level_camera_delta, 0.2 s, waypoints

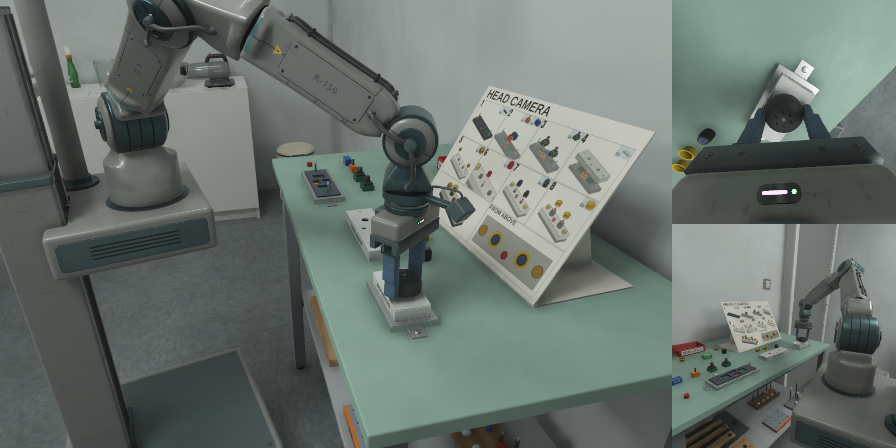R 94 390 617, 0 100 0, -66 0 -75, 53. Base. Camera 444, -1 43 90, 100 2 0

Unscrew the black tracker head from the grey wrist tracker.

R500501500500507501490 B500500500
